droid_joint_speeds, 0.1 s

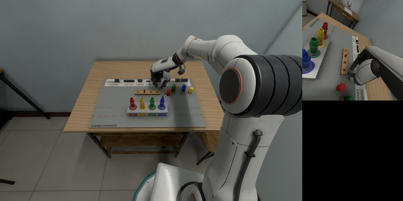R joints -15 21 95 24 67 -108, 581 276 876, -1 0 -100, 11 99 0, 4, tips 21 48 177, 22 84 179, 9 62 106, -14 57 94, -30 56 84. Torso joints 374. Camera 15 177 1435, 61 16 -78, 26 -97 0

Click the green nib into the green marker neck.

[0.00, 0.04, 0.04, 0.06, -0.08, -0.04, 0.97, 0.000, 0.000, 0.000, 0.000, 0.000, 0.000, 0.000, 0.000, 0.000, 0.000, 0.000, 0.000, 0.000, 0.000, 0.000, 0.000]
